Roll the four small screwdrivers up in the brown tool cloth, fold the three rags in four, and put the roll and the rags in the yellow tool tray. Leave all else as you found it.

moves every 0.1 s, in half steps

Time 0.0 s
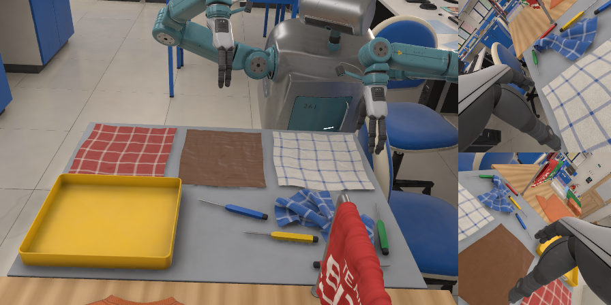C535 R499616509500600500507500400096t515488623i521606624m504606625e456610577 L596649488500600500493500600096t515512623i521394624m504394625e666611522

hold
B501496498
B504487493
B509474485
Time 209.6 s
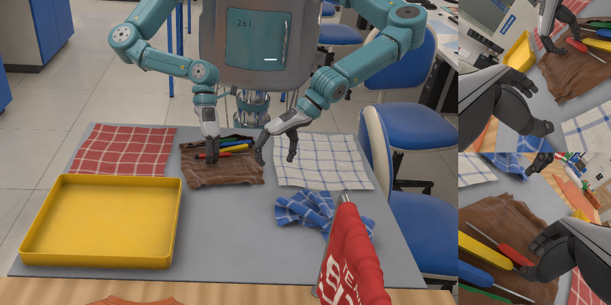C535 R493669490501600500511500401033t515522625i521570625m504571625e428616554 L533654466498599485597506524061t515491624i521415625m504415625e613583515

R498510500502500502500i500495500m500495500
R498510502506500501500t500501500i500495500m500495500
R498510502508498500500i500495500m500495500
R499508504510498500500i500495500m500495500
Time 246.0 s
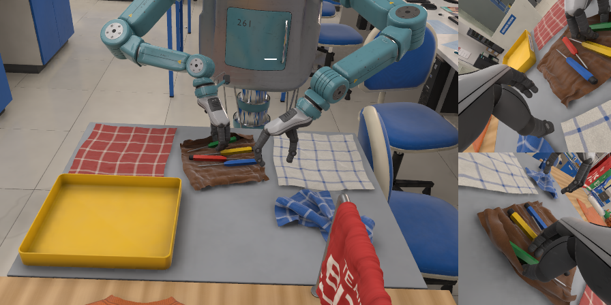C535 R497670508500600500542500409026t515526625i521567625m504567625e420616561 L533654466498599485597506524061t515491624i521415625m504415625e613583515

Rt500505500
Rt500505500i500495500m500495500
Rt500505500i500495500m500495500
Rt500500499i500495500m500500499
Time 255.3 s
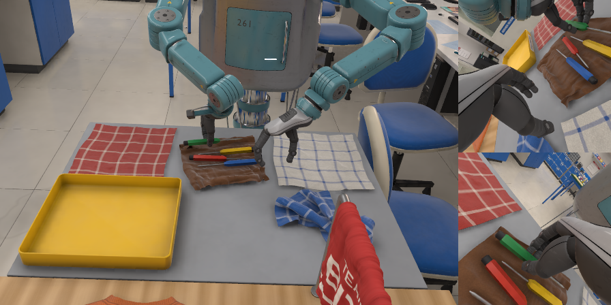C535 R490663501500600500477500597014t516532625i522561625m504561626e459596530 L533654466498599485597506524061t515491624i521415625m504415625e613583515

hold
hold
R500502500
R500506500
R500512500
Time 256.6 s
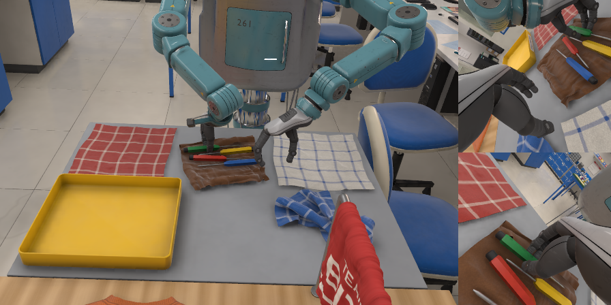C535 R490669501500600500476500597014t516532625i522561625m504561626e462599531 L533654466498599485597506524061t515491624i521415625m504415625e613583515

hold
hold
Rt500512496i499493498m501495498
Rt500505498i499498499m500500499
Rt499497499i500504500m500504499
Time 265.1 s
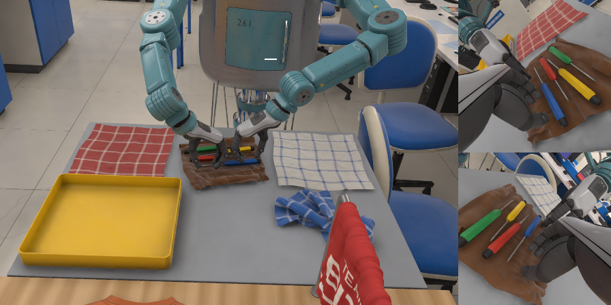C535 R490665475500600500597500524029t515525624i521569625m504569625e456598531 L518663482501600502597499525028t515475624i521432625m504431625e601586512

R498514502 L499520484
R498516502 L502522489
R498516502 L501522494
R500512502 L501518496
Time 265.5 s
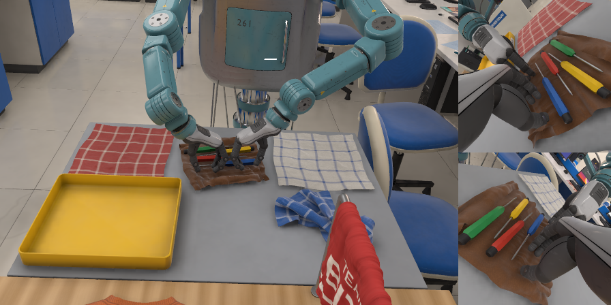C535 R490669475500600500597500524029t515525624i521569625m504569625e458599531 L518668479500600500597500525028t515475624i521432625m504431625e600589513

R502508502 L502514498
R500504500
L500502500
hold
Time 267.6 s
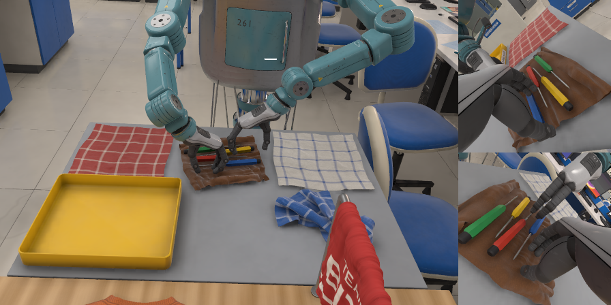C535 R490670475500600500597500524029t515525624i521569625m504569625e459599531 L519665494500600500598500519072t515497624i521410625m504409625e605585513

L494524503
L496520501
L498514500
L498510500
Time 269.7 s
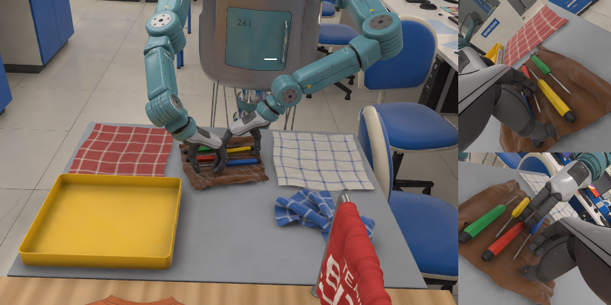C535 R490670475500600500597500524029t515525624i521569625m504569625e459599531 L513669494500600500598500519072t515497624i521410625m504409625e599588512

hold
hold
L504496501
L509492502
L513490504
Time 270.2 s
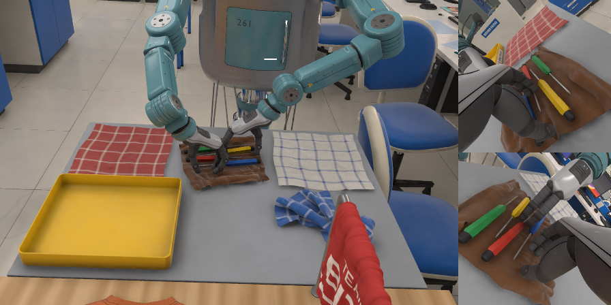C535 R490670475500600500597500524029t515525624i521569625m504569625e459599531 L514668494500600500598500519072t515497624i521410625m504409625e600587512

L511490502
L506494501
hold
hold
hold
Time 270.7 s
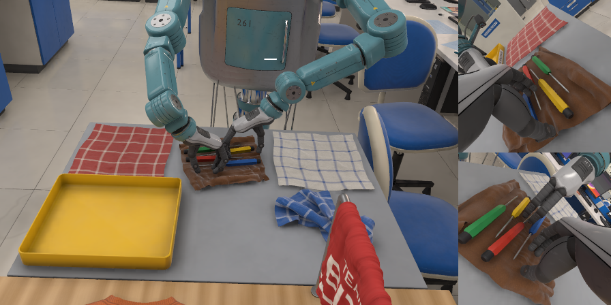C535 R490670475500600500597500524029t515525624i521569625m504569625e459599531 L515667494500600500598500519072t515497624i521410625m504409625e601587513

L507484495t500495500i500504500m500503500
L514472489t500489500i500510500m500509500
L515478483500498500500t500486500i500513500m500512500
L510492476500496500500t500487500i500512500m500512500
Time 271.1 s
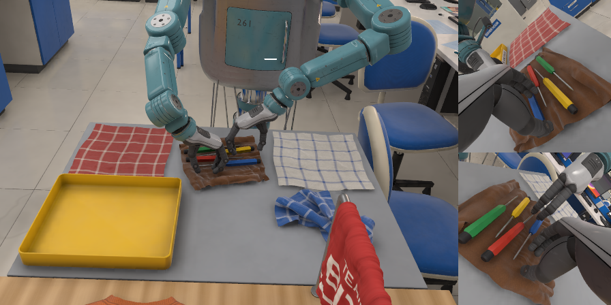C535 R490670475500600500597500524029t514525624i521569625m504569625e459599531 L517664493500600500598500520058t515490624i521417625m504415626e604584513

L508498466500496500500t500489500i500512500m500512500
L507500460500494500500t500492500i500505500m500506500
L505500460500494500500t500499500i500504500m500506500
L504502467500496500500t500498500i500502500
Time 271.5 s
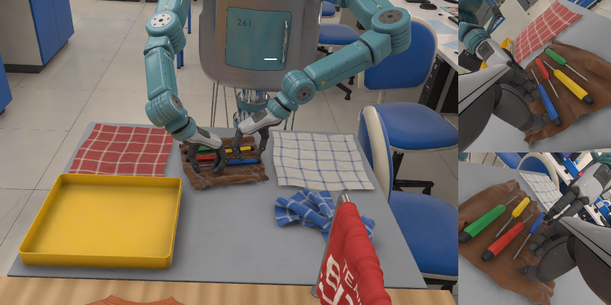C535 R490670475500600500597500524029t515525624i521569625m504569625e459599531 L519663485500600500597500524033t515477624i521429625m504428626e603585513

L501508475t500501500m500501500
L499518482t500494499i500505499m500502499
L496522489t500501500i499500500m500501500
L497522493t500495499i500503499m500503499
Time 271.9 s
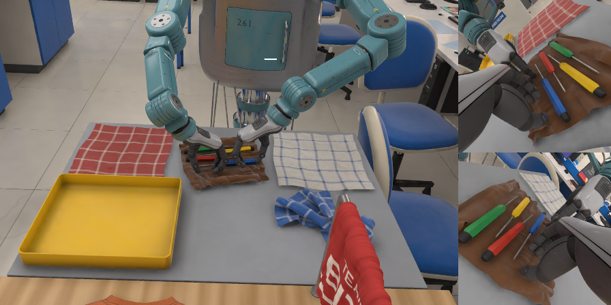C535 R490670475500600500597500524029t515525624i521569625m504569625e459599531 L519666480500600500597500524028t515475624i521433625m504431625e601588513

L497518496t500500501i500498500m500500501
L497514496t500497500i500502500m500501500
L498508498t500502501i500498501m500499500
hold
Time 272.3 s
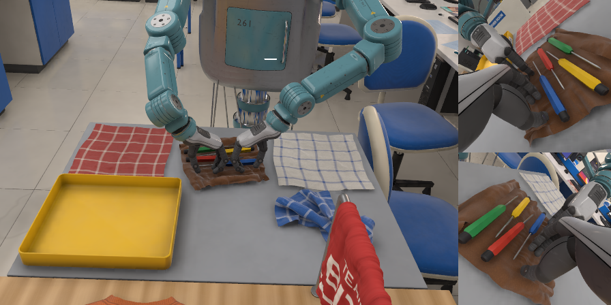C535 R490670475500600500597500524029t515525624i521569625m504569625e459599531 L518669480500600500597500524026t515474624i521433625m504432625e600591513

hold
hold
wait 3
R500500502 L500500502
R499500506 L499500506e497490496
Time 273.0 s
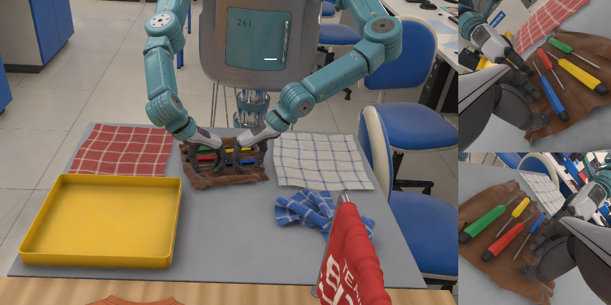C535 R490670475500600500597500524029t514525624i521569625m504569625e458600531 L518669480500600500597500524029t515475625i521431626m504431625e600591513

R498500509 L498500509
R496500511 L496500511
R498502513 L497500515
R496502513 L499500515
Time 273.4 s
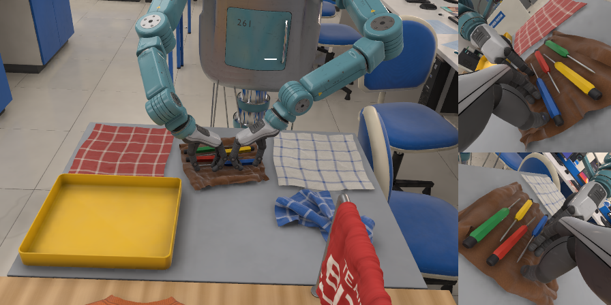C535 R489670478500600500597500524029t514525624i521569625m504569625e452601533 L517669483500600500597500524029t515475625i521431626m504431625e600589513

R496500513 L499500515
R497500515 L497500515
R497500515 L497500515
R497500515 L497500515
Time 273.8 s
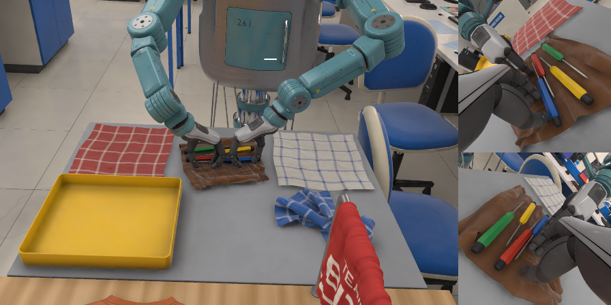C535 R488670481500600500597500524029t514525624i521569625m504569625e446602535 L517669486500600500597500524029t515475625i521431626m504431625e600588513

R497500515 L497500515
R496500513 L497500515
R496500513 L497500515
R497500515 L497500515
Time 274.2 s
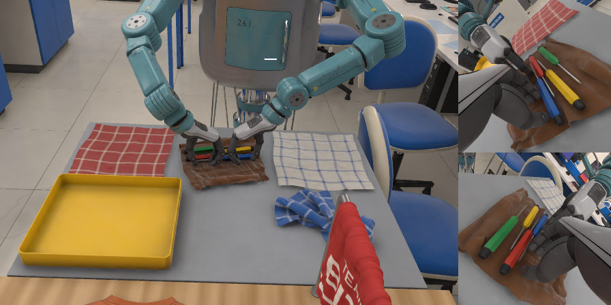C535 R488670483500600500597500524029t515525624i521569625m504569625e441603537 L516669488500600500597500524029t515475625i521431626m504431625e600588513

R497500515 L497500515
R496500511 L498500513
R498500509 L498500511
R498500509 L498500509
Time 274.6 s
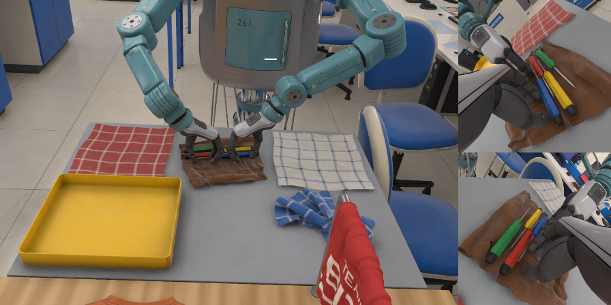C535 R487670486500600500597500524029t515525624i521569625m504569625e438603539 L516669491500600500597500524029t515475625i521431626m504431625e601588513

L499500506
R499500504 L499500506
hold
hold
hold
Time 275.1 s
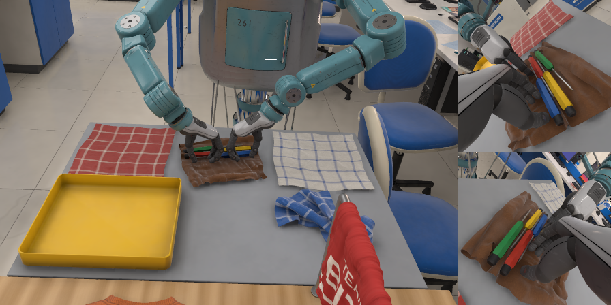C535 R487670487500600500597500524029t515525624i521569625m504569625e437603540 L515669492500600500597500524029t515475625i521431626m504431625e601588513

R502488500e495488497 L500490500
R502476498500500498500 L502478500500500502500
R502470498499500496500 L502472498
R502472502501500496500 L500472500498500502500e508480498
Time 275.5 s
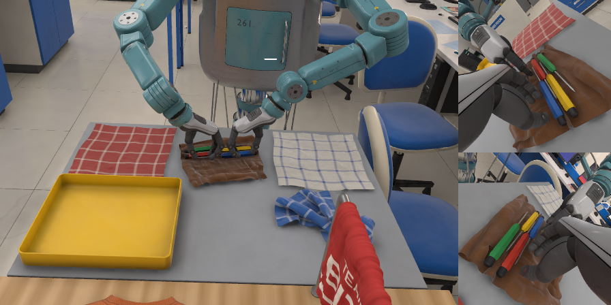C535 R487666487501600500597499524029t515525624i521569625m504569625e435601539 L516666492499600500597501524029t515475625i521431626m504431625e602586513

R499476506 L498478509
R497486515 L496488519
R494494530 L491494536
R491496540 L487496549
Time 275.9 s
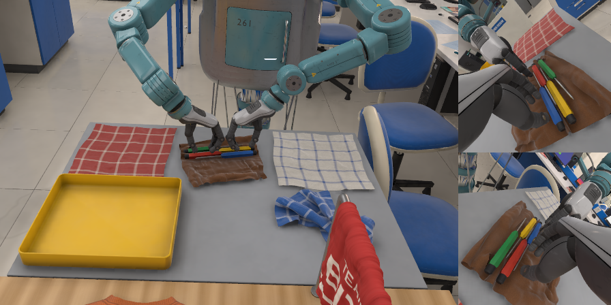C535 R487662490502600500597498524029t515525624i521569625m504569625e431600542 L514662496498600499597502524029t515475625i521431626m504431625e604584513

R489496547 L486496556
R487498549 L487498558
R487504547 L486502554
R488508545e466498527 L487510549
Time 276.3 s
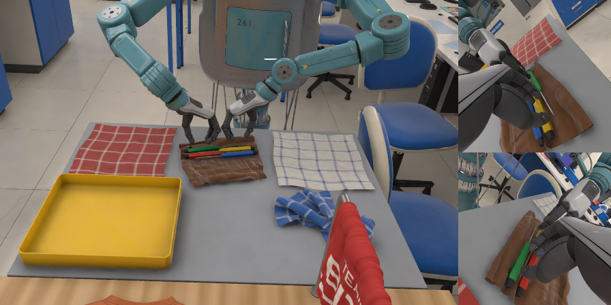C535 R484662500502600500597498524029t515525624i521569625m504569625e422601548 L511662508498600499597502524029t515475625i521431626m504431625e604589514

R491518538 L489518539
R493522528 L493524528
R497526515 L497526515
R499524504 L499524506
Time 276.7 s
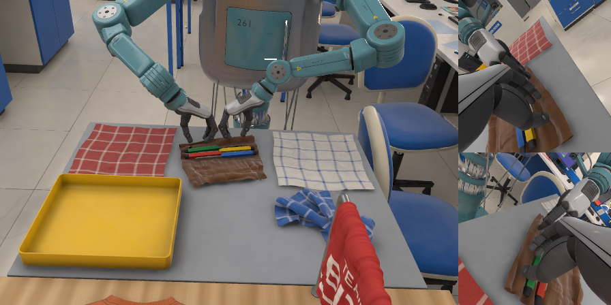C535 R482666506502600500597498524029t515525624i521569625m504569625e418602552 L510666514498600499597502524029t515475625i521431626m504431625e603595515

R500522502 L500522502
R500516500 L500516502e498506500
R498508502 L499508504e498502500
R497502507 L499502504e500502500
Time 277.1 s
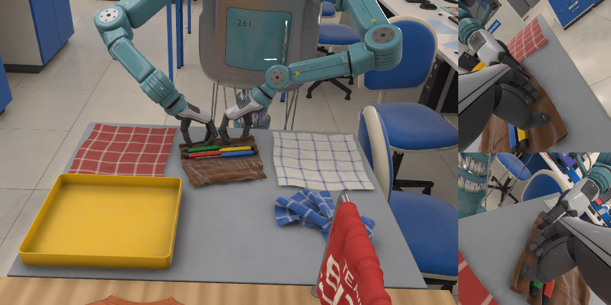C535 R482670507502600500597498524029t515525624i521569625m504569625e419604552 L510670515498600499597502524029t515475625i521431626m504431625e602597515

R498500511 L498500509e500504502
R497500515 L496500513e498506502
R497500517 L495500517e498508502
R495502517 L496500519e498508502
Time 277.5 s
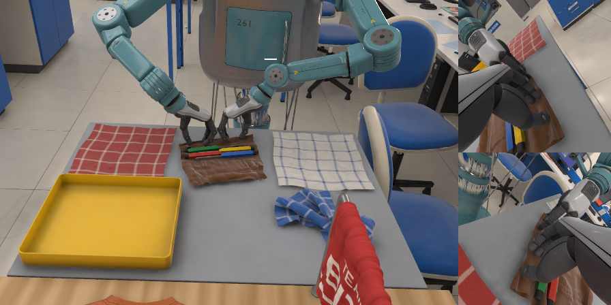C535 R482670510502600500597498524029t515525624i521569625m504569625e417603554 L509670518498600499597502524029t515475625i521431626m504431625e602598516

R495500517 L496500519e498508502
R495498517 L495500517e498508502
R496500519 L495500517e496510503
R495502517 L495500517e496508503
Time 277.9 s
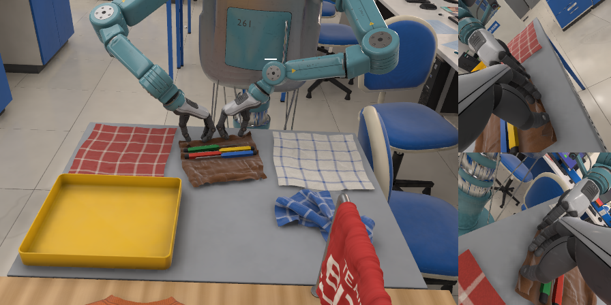C535 R480670513502600500597498524029t515525624i521569625m504569625e414603557 L508670521498600499597502524029t515475625i521431626m504431625e601600516

R498500519 L496500519e496508503
R496500519 L496500519e496508503
R495502517 L495500517e496508503
R495502515 L497502515e496508503
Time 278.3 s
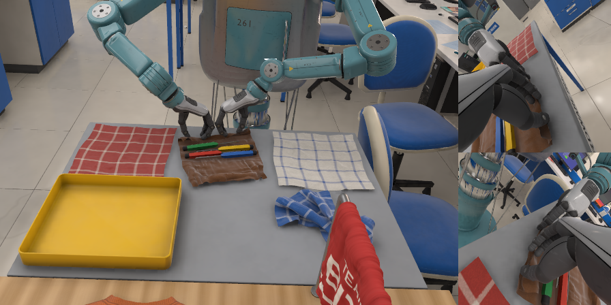C535 R480670517502600500597498524030t515525624i521569625m504569625e412602560 L507670525498600499597502524029t515475625i521431626m504431625e600602517

R496500513 L496502513e498506502
R498500511 L498500511e498506502
R500500508 L498500509e498504500
R499500504 Le500502500
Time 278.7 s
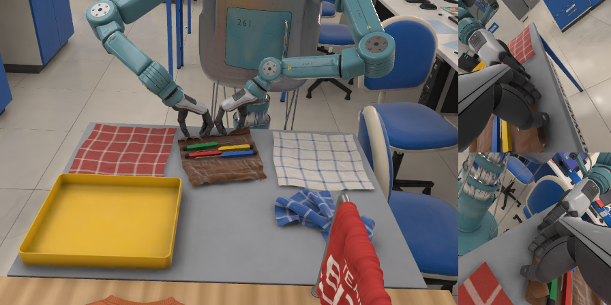C535 R479670520502600500597498524030t515525624i521569625m504569625e411602561 L506670528498600499597502524029t515475625i521431626m504431625e600603517

L498500502
hold
hold
R500500500
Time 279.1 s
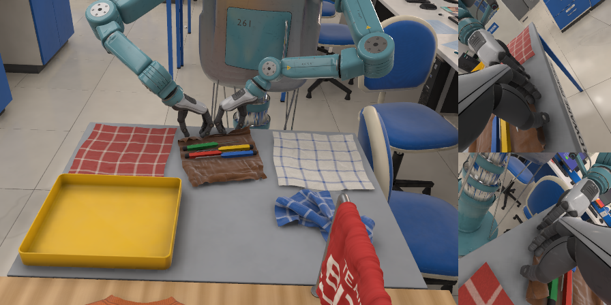C535 R479670520502600500597498524030t515525624i521569625m504569625e411602561 L506670528498600499597502524029t515475625i521431626m504431625e599603517

hold
R500496502t501499500i500501500m500501500 L500496502t500501500i500499500m500499500
R498490502 L500490502
R498482502 L500482502
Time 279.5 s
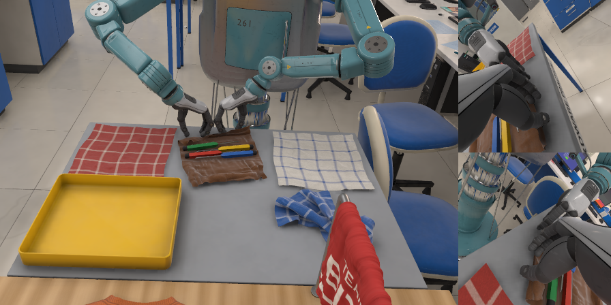C535 R479669520502600500597498524031t515524624i521570625m504570625e410602562 L506669528498600499597502524030t515476625i521431626m504430625e599603517

R500476502 L500476502
R502474498496500499500 L500474498496500501500
R503474493491500498500 L500474492492498500500
R502476489487500498500 L502476489487498496500
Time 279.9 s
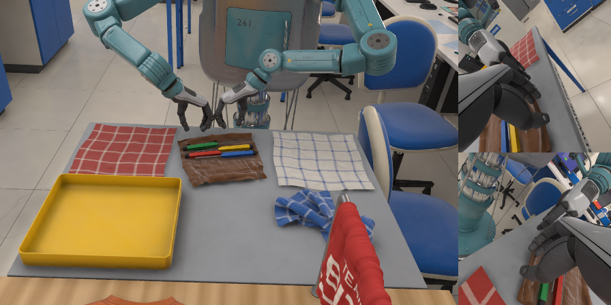C535 R479664520503600497597498524031t515524624i521570625m504570625e409600562 L506664528498600496597503525031t515476625i521430626m504430625e600600516

R502480489487500496500 L504480489485500497500
R502484489487500496500 L502484489487500496500
R502490491489500498500 L502490489491500496500
R501494494494500499500 L501494494493500497500
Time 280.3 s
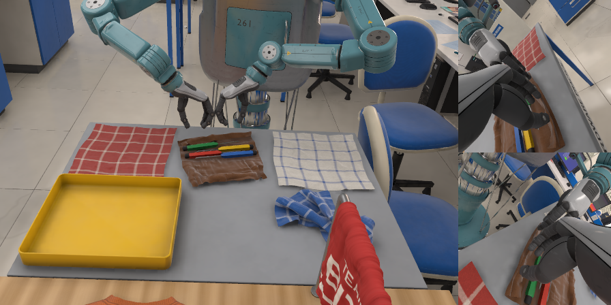C535 R480660517505599488597498524031t515524624i521570625m504570625e407598564 L507660525501599487597502525031t515476625i521430626m504430625e599598515

hold
hold
hold
hold
R502500498 L500500498
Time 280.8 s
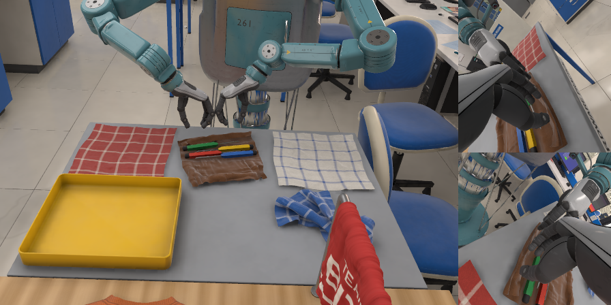C535 R480660517505599487597498524031t515524624i521570625m504570625e407598564 L507660525501599486597502525031t515476625i521430626m504430625e599598515

R504498487 L504498487502502500500e505486495
R505494475502504500500 L507494472502502502500e511476494
R509490460504506499500 L508490458504502501500
R511488449504508499500 L511488449504504501500
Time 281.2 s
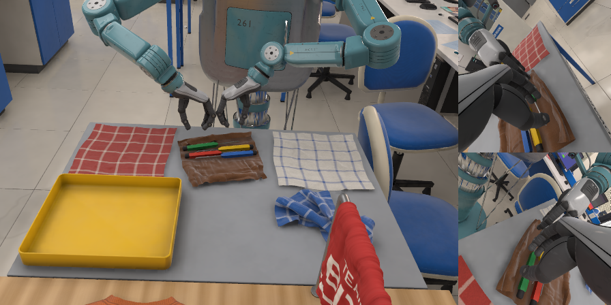C535 R481659512505599489597497522031t515524624i521570625m504570625e409599561 L508659520501599487597502523031t515476625i521430626m504430625e601594514

R511486441504508501500e529492458 L513486439506504501500
R514484436506510501500 L515484432506504501500
R514484434506510501500 L515484430506504501500
R514486434506510501500 L515484430506504501500
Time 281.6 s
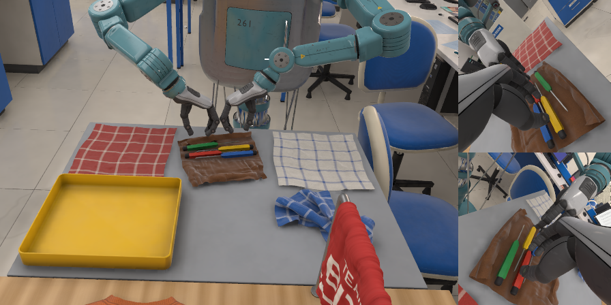C535 R484656499504600493599497515031t515524624i521570625m504570625e417598551 L511656506500600492598502520031t515476625i521430626m504430625e604585513

R514484434507508503500 L515484430506504501500
R514484434506510501500 L515484430506502501500
R514484436504510501500 L512484435505502503500
R511488443504508501500 L511486441505504503500
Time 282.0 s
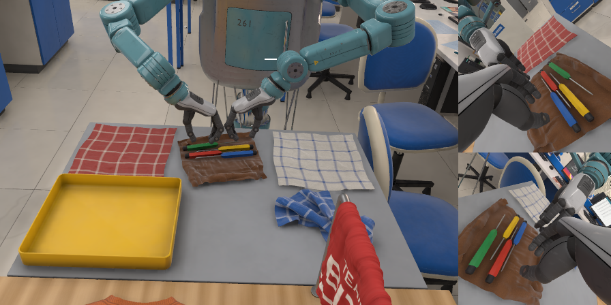C535 R487652485503600497600497508031t515524624i521570625m504570625e428597542 L514652491498600496598502518031t515476625i521430626m504430625e604579512

R509488451502506502500 L511488451504504501500
R509490462502506502500 L509490460504502499500
R507492472 L506494470502502500500e494502499
R504496481500504500500 L504496481502502500500
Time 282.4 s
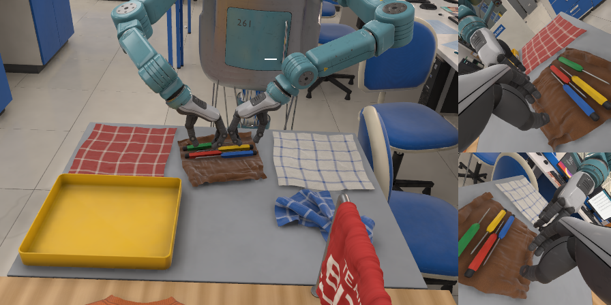C535 R489650476502600500600498505031t515524624i521570625m504570625e436595536 L516650482498600499599502516031t515476625i521430626m504430625e604580512

R500498490500502500500 L502498491
L500500498
R500500500
hold
R500502500 L500502500
